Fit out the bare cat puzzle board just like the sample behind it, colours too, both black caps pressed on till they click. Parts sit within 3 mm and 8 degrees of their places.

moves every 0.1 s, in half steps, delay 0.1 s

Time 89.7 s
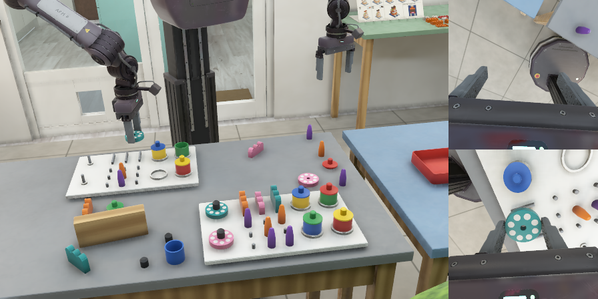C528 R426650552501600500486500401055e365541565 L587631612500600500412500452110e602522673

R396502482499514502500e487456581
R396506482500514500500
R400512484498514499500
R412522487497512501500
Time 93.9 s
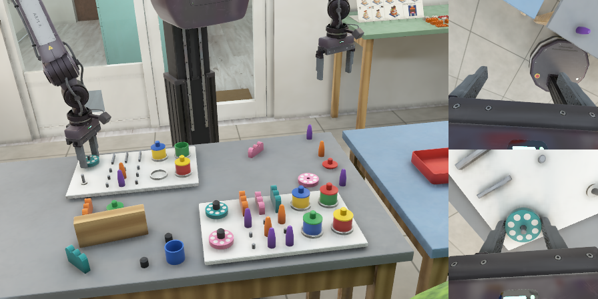C528 R394666547500600500471500404055e363531571 L587631612500600500412500452110e602522673

hold
hold
hold
R499484502e497494517
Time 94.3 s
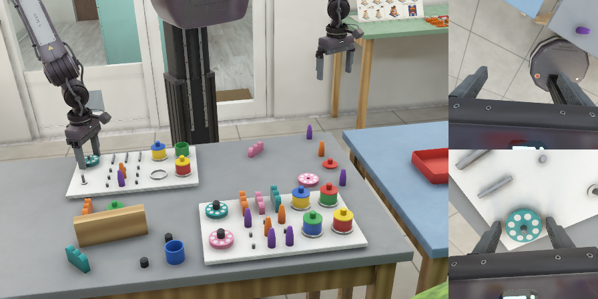C528 R394666547500600500471500404070e363531571 L587631612500600500412500452110e602522673

R500458500e493482543
R510440487500502500492e494480545
R529434464e497494524
R548446440500500500484
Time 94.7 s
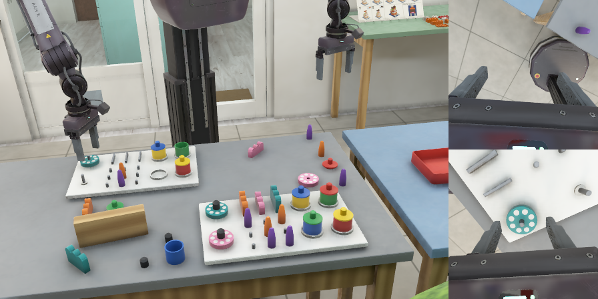C528 R395656545500600500470500404070e362528578 L587631612500600500412500452110e602522673

R561466422
R567484412502500501478
R567494412
R568496415500500500492
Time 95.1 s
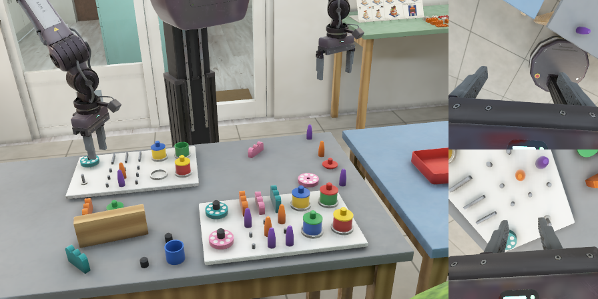C528 R409650527500600500471500404046e364532568 L587631612500600500412500452110e602522673

R567496416
R569498416
R568498415
R568498415
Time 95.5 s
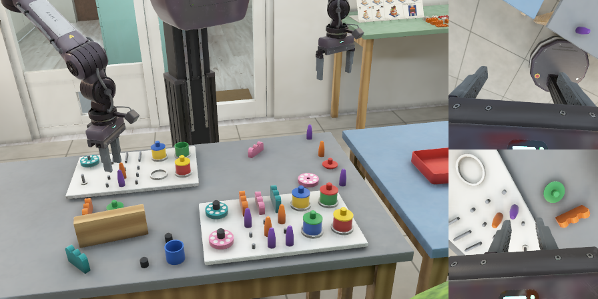C528 R424649508500600500470500404038e372540549 L587631612500600500412500452110e601522673

R568498415e566518425
R568498415e573514429
R566498414e579516435
R567500416e585516439
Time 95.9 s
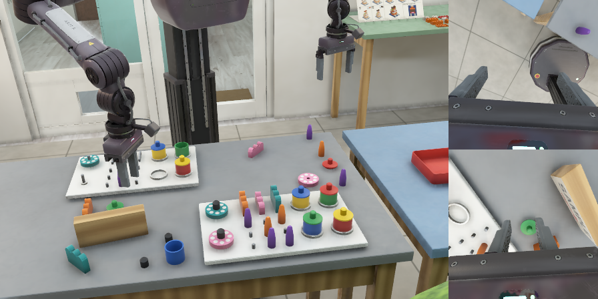C528 R438649489500600500470500404038e386545532 L587631611500600500412500452110e601521673

R568498415
R567498416
R565500418
R556502426
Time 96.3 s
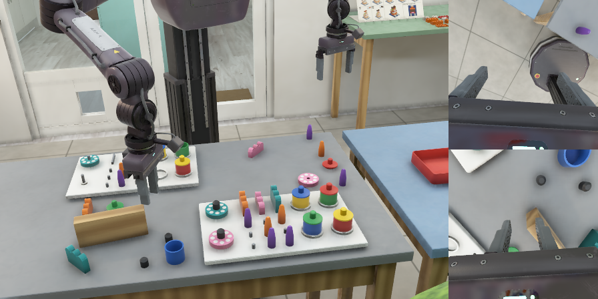C528 R454650469500600501471501404038e406548520 L587631611500600500412500452110e601521673

R544502442
R526502464497498501500
R508500486
R498498499498500499500
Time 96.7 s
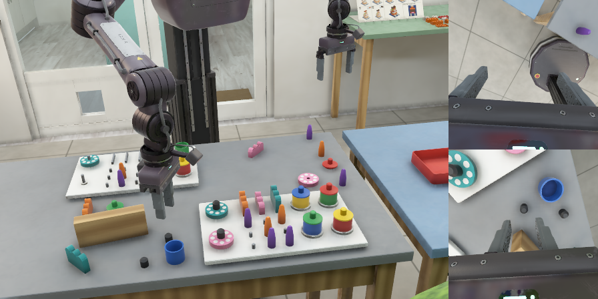C528 R462650458500600500472500404038e425551515 L588631611500600500412500452110e601521673

hold
hold
hold
hold
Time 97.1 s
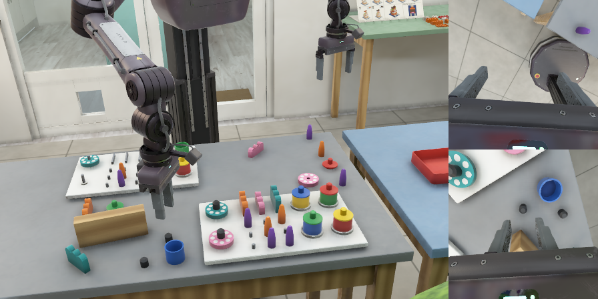C528 R462650458500600500471500404038e425551515 L587631612500600500412500452110e601521673

R498500503
hold
hold
hold
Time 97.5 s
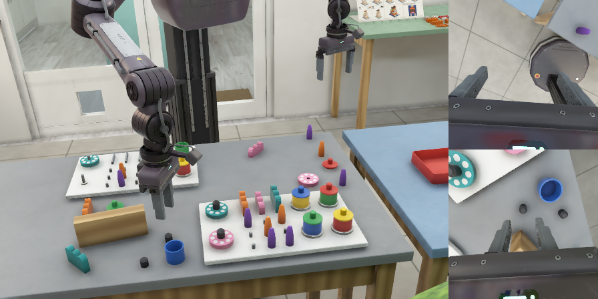C528 R462650458500600500471500404038e425551515 L587631612500600500412500452110e601521673

R498522503
R498546503
R498564503
R499568502
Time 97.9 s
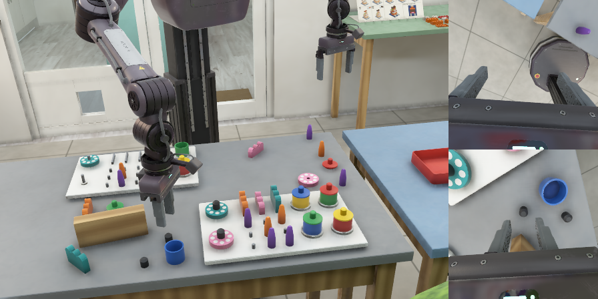C528 R462657458500600500471500404038e427554516 L587631612500600500412500452110e601521673

R499560502
R499544502
R498522503
hold
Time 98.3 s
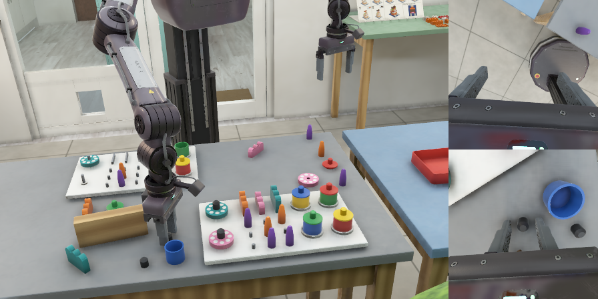C528 R462670458500600500471500404038e435562517 L588631611500600500412500452110e601521673

hold
R498498503500500500462
hold
hold
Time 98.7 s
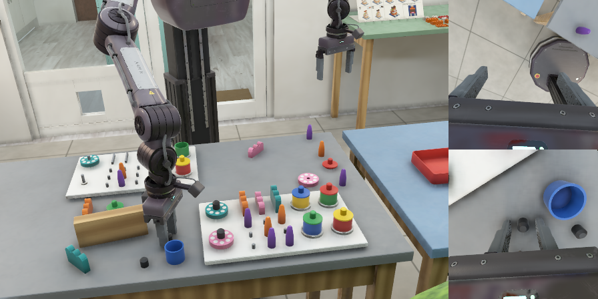C528 R462670458500600500471500404038e436563518 L587631612500600500412500452110e601521673

hold
hold
hold
hold
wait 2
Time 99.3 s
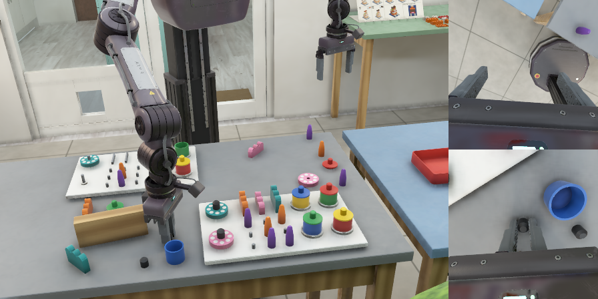C528 R462670458500600500471500404017e436563518 L588631611500600500412500452110e601521673

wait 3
R497470505
R496440507e461458488
R488416512
R479408527
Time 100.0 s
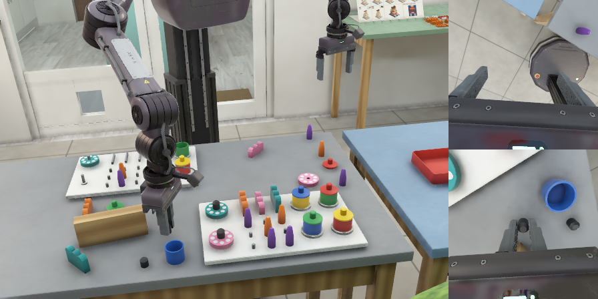C528 R462661459500600500471500404017e430558516 L588631611500600500412500452110e601521673

R461428549
R443458571
R433482584
R433494588
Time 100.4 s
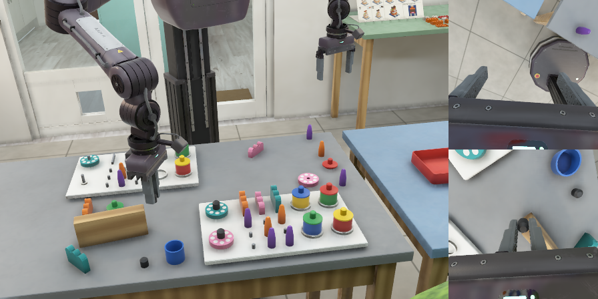C528 R452648471500600499471499404017e409548519 L587631612500600500412500452110e601521673

R432500590
R433500588
R433500588
R433498588
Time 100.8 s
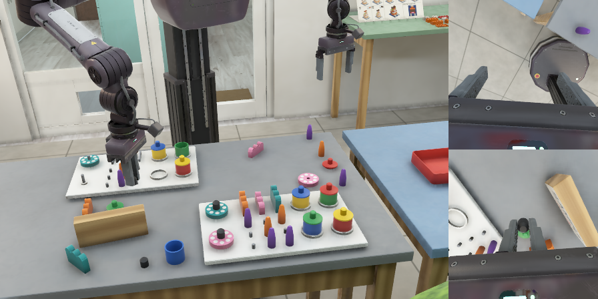C528 R437648490500600500471500404017e389546531 L587631611500600500412500452110e601521673

R432498590
R433500588
R433500588
R431500587e451470578
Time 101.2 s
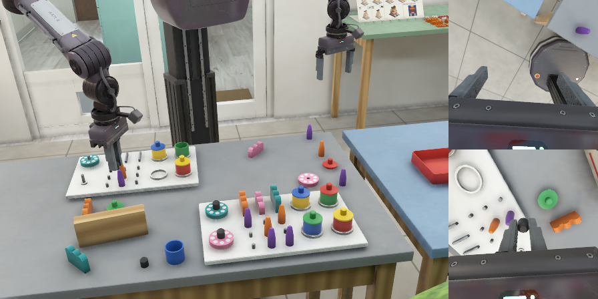C528 R423648509500600500471500404017e374541546 L587631612500600500412500452110e601521673

R433500588e457472584
R434500586e464470591
R434502586e474466587
R433506588e482462585
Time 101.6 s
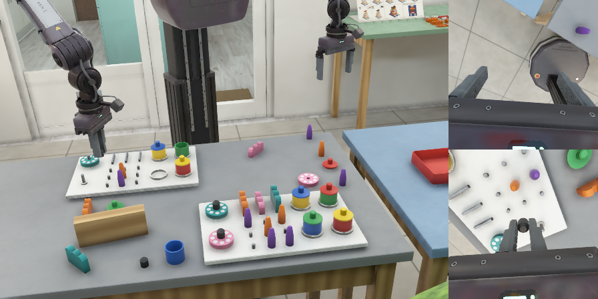C528 R408648528500600500471500404017e365534565 L587631612500600500412500452110e602522673

R434512586e489462580
R438520580e496468561
R459534552e499488521
R481542524
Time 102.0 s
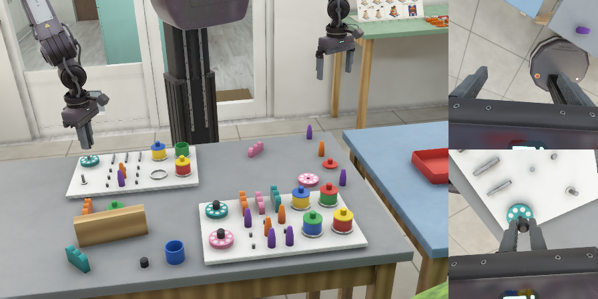C528 R394652546500600500471500404017e362526582 L587630612500600500412500452110e602522673

R493528508
hold
hold
R501498503
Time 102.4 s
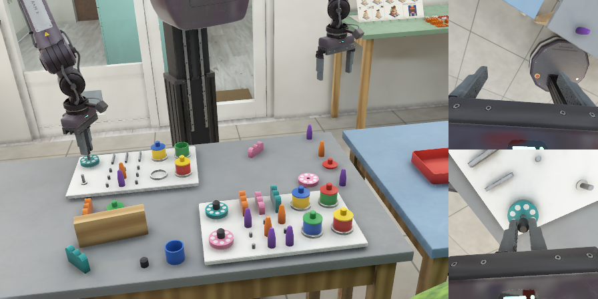C528 R393657547500600500471500404017e362527580 L587631611500600500412500452110e602522673

hold
hold
R503500499
R504500498
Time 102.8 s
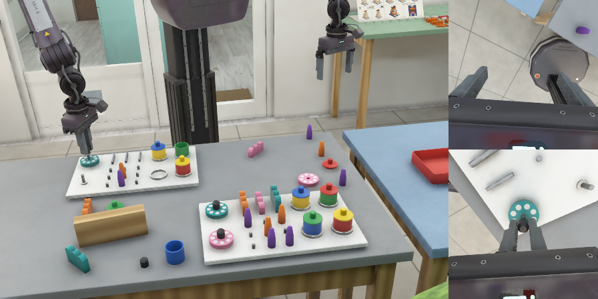C528 R393657547500600500471500404017e362527580 L587631612500600500412500452110e602522673

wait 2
R499500502
hold
R499502502
R499504502
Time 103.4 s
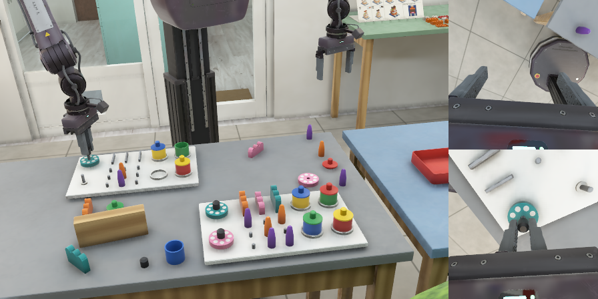C528 R393657547500600500471500404017e362527579 L587631612500600500412500452110e602522673

R499506502
R499508502
R500510504
R500510504
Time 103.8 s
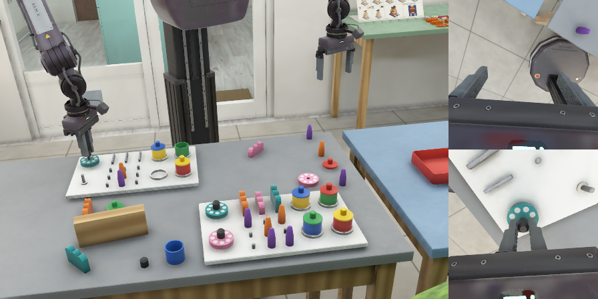C528 R393659547500600500471500404017e362528578 L587631612500600500412500452110e602522673

R499510502
R499510502
R501510503
R499508502
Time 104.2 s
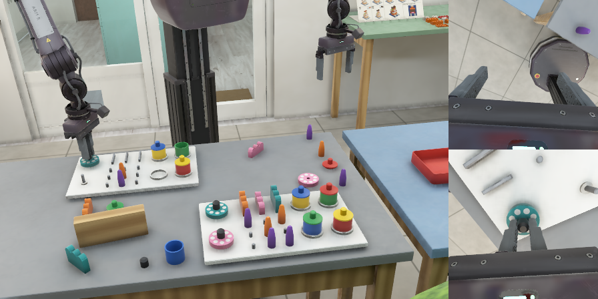C528 R393661547500600500471500404017e362529576 L587631612500600500412500452110e602522673

R499510502
R499514502
R499516502
R499500502
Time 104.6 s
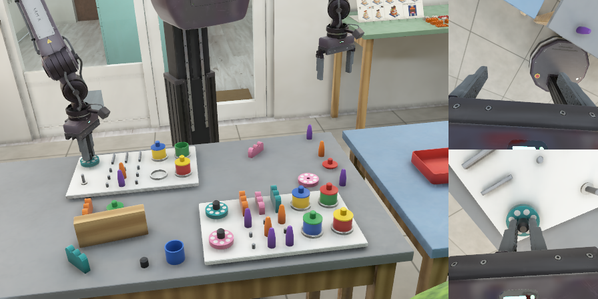C528 R393662547500600500471500404017e362529575 L588631612500600500412500452110e602522673

hold
hold
hold
hold
